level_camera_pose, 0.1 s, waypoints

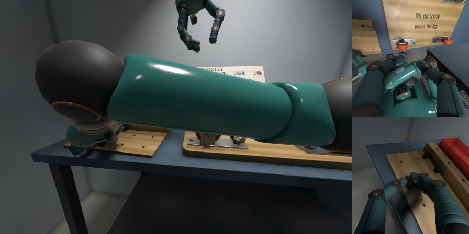R -196 130 276, -48 57 67, 59 -36 73, 10, tips 0 -15 145, 12 7 147, -12 17 147. L 70 -111 331, 24 93 -27, 94 -29 -17, 22, tips 0 21 145, 12 -19 146, -12 -19 147. Base. Camera 158, 0 25 97, 100 0 0
R451533319452557567559464573010t500500500i500500500m500500500 L517472333524593473594471483022t500500500i500500500m500500500 B500500500

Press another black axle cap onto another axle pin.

R451533319452557567558464573005t500505498i500497499m500495498 L517472333524593472594470483023i500501500
